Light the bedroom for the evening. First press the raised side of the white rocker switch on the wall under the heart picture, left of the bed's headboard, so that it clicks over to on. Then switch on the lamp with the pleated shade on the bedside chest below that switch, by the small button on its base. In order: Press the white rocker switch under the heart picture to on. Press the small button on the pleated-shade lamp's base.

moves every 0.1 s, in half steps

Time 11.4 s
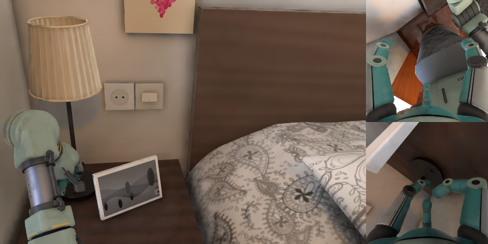C526 R437626412505586551405520475010t500500647i517510608m483510608e461613329 L413550324500600500598500519142t500582647i571459647m429459647e344504320

R506504500500500500500
R509506501
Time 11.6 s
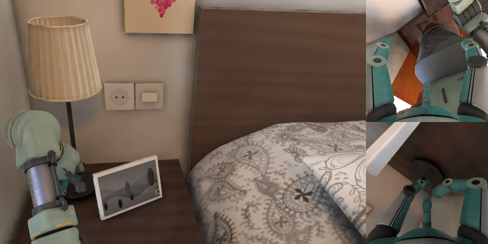C526 R438626413505586551405520475010t500500647i517510608m483510608e463613330 L412550324500600500598500519142t500582647i571459647m429459647e344504320

R509508501
R507508502
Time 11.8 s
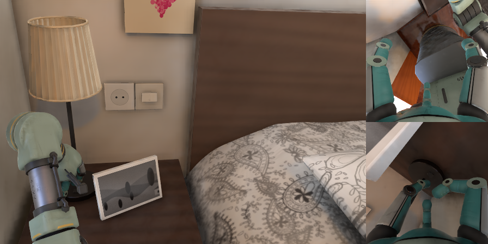C526 R439627413505586551405521475010t500500647i517510608m483510608e463613330 L412550324500600500598500519142t500582647i571459647m429459647e344504320

R507508502
R505508503
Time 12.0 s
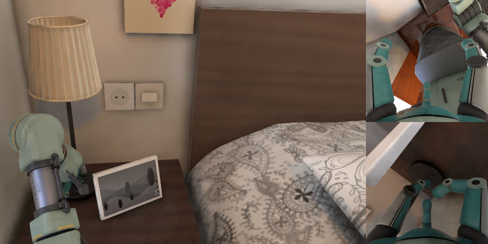C526 R439628413505586551405521475010t500500647i517510608m483510608e463614329 L412550324500600500598500519142t500582647i571459647m429459647e344504320

R504510501
R504510501
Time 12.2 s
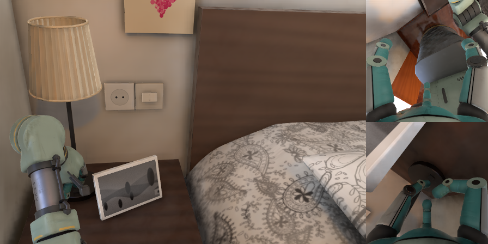C526 R439629414505586551405520475010t500500647i517510608m483510608e463614329 L412550324500600500598500519142t500582647i571459647m429459647e344504320

R504510499
R502510499
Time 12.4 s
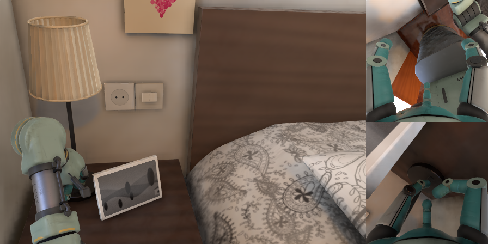C526 R440630414505586551405520475010t500500647i517510608m483510608e463614328 L412550324500600500598500519142t500582647i571459647m429459647e344504320

R502508499
R501508497
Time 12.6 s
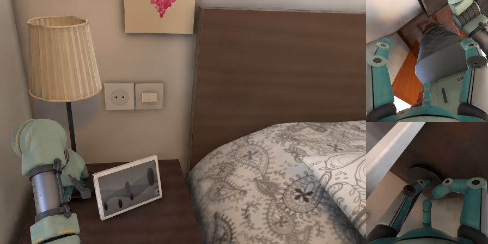C526 R440631414505586551405521475010t500500647i517510608m483510608e463615328 L412550324500600500598500519142t500582647i571459647m429459647e344504320

R501506497
R499506498
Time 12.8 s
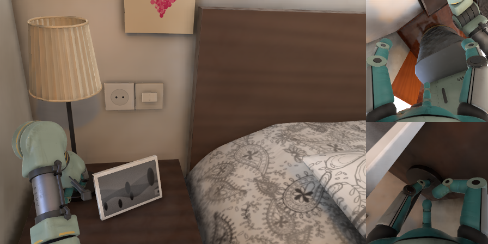C526 R440632414505586551405520475010t500500647i517510608m483510608e463615327 L412550324500600500598500519142t500582647i571459647m429459647e344504320

R500506500
R499506498
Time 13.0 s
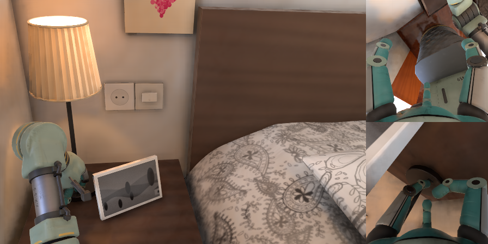C526 R440633414505586551405521475010t500500647i517510608m483510608e463615327 L412550323500600500598500519142t500582647i571459647m429459647e344504320

R501508497
R501508497
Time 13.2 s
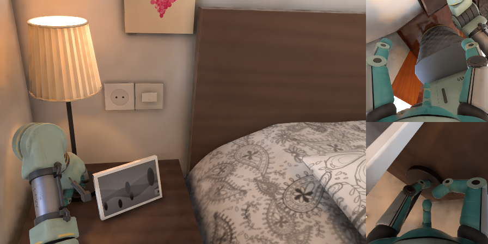C526 R440633414505585552405521475010t500501646i517510608m483510608e462615327 L412550323500600500598500519142t500582647i571459647m429459647e344504320

R499496498
R499496498
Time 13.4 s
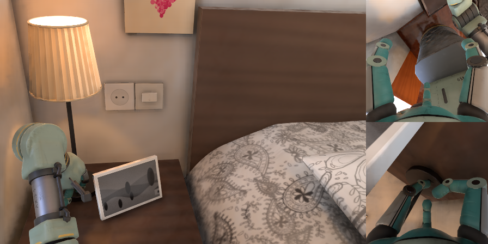C526 R440633414505586552405521475010t500500646i517510608m483510608e462616327 L412550323500600500598500519142t500582647i571459647m429459647e344504320

Rt500499501
hold
hold
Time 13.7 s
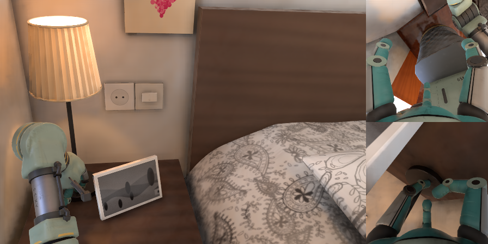C526 R440633414505586551405521475010t500500647i517510608m483510608e462615327 L412550324500600500598500519142t500582647i571459647m429459647e344504320

Rt500499500
R501492497
R501482496
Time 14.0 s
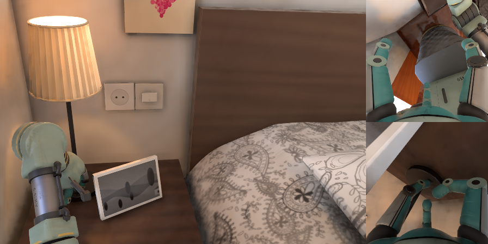C526 R440633414505586551405520475010t500500647i517510608m483510608e462615327 L412550324500600500598500519142t500582647i571459647m429459647e344504320

R497462490
R491436480
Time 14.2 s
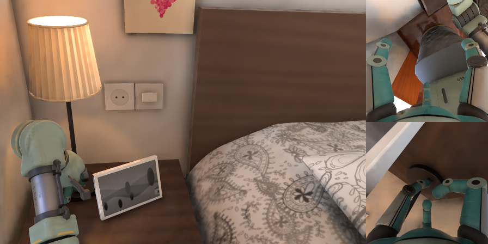C526 R439631413505586551405520475010t500499647i517510608m483510608e463615328 L412550324500600500598500519142t500582647i571459647m429459647e344504320

R488422470503498501500
R486422464508490504500t500501500e518490515
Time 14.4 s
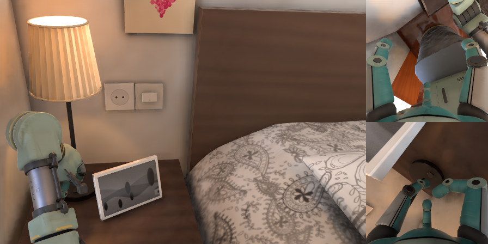C526 R439626412505586551405520475010t500499647i517510608m483510608e463613329 L412550324500600500598500519142t500582647i571459647m429459647e344504320

R492422463515482506500e530502507
R498418456522474510500e542512499
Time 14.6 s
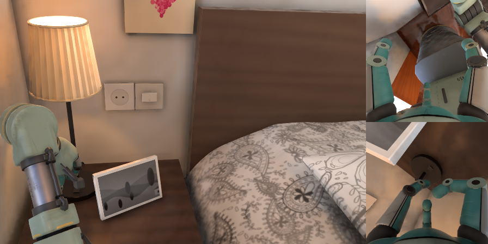C526 R437618408501584555406520472010t500500647i517510608m483510608e465613330 L412550324500600500598500519142t500582647i571459647m429459647e344504320

R512416452525470511500
R524416450525472511500
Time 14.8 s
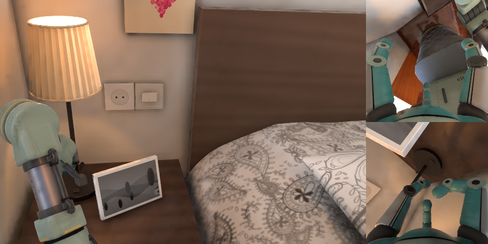C526 R437611405494579560408520466010t500500647i517510608m483510608e469615330 L412550324500600500598500519142t500582647i571459647m429459647e344504320

R528428457520476510500
R528448470515484508500
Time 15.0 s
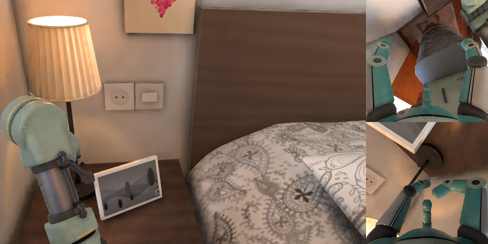C526 R440605401487575565410519460010t500500647i517510608m483510608e474616329 L413550323500600500598500519142t500582647i571459647m429459647e344504320

R521466481510490505500
hold
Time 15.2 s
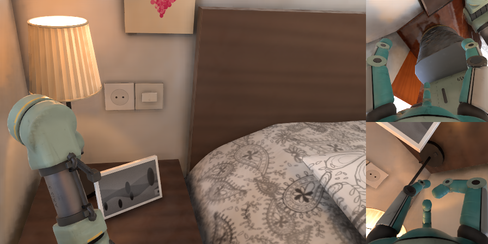C526 R441602399483572567411519458010t500500647i517510608m483510608e477616329 L413550324500600500598500519142t500582647i571459647m429459647e344504320

hold
hold
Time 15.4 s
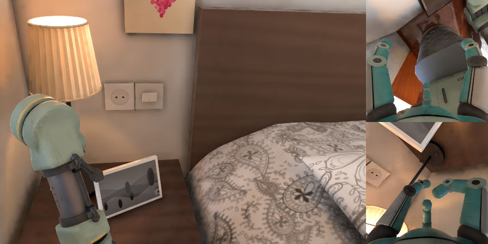C526 R442601399483572567412519457010t500500647i517510608m483510608e477616329 L413550324500600500598500519142t500582647i571459647m429459647e344504320

hold
Rt500496502i500500504m499500504
Rt500476507i508505521m492505521
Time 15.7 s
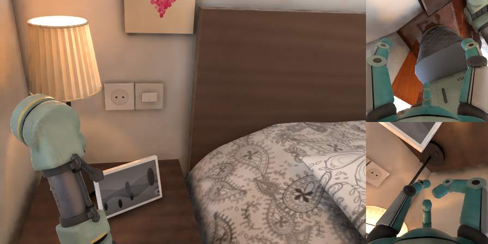C526 R442601399483572567412519457010t500500647i517510609m483510609e477616329 L413550324500600500598500519142t500582647i571459647m429459647e344504320

Rt500451508i529517537m471517537
Rt500432501i543525534m457525534
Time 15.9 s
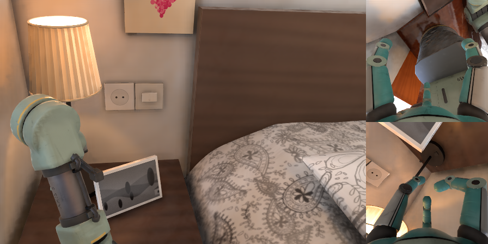C526 R442601399483572567412519457037t500478654i525514629m475514629e477616329 L413550324500600500598500519142t500582647i571459647m429459647e344504320

Rt500441494i546526518m454526518
Rt500463491
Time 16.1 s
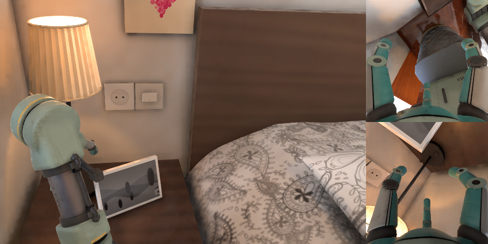C526 R442601399483572567412519457116t500434653i557533648m443533649e477616329 L413550324500600500598500519142t500582647i571459647m429459647e344504320

Ri514508498m486508498
hold
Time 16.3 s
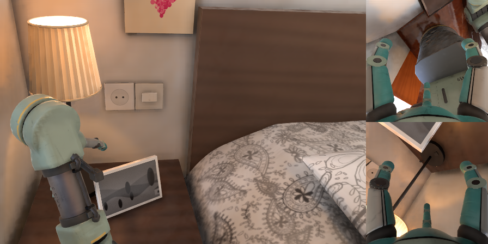C526 R442601399483572567412519457142t500420647i570540647m430540647e477616329 L413550324500600500598500519142t500582647i571459647m429459647e344504320

hold
hold
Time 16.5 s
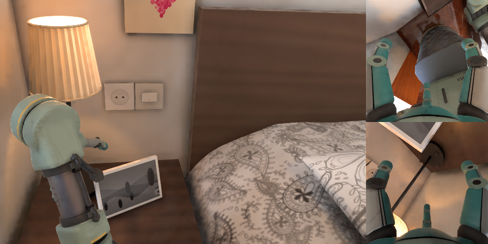C526 R442601399483572567412519457142t500418647i570541647m429541647e477616329 L413550324500600500598500519142t500582647i571459647m429459647e344504320

hold
hold
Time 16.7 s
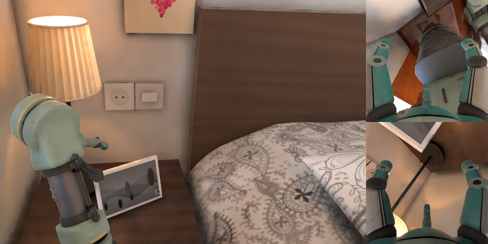C526 R442601399483572567412519457142t500418646i571541646m429541647e477616329 L413550324500600500598500519142t500582647i571459647m429459647e344504320

hold
hold
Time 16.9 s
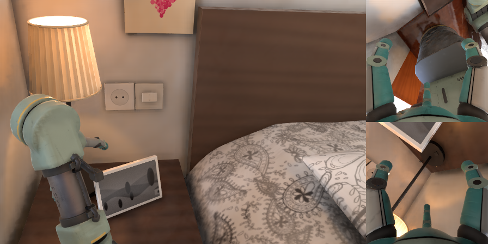C526 R442601399483572567412519457142t500418646i571541646m429541647e477616329 L413550324500600500598500519142t500582647i571459647m429459647e344504320

hold
hold
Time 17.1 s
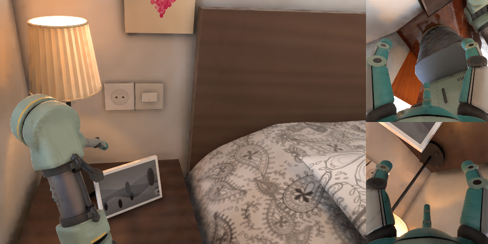C526 R442601399483572567412519457142t500418646i571541646m429541647e477616329 L413550324500600500598500519142t500582647i571459647m429459647e344504320

hold
hold
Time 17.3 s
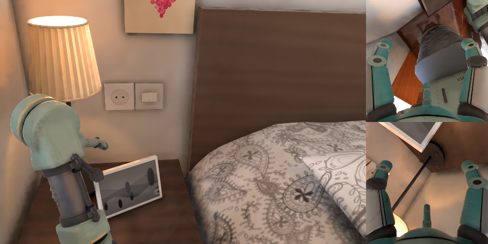C526 R442601399483572567412519457142t500418646i571541646m429541647e477616329 L413550324500600500598500519142t500582647i571459647m429459647e344504320

done
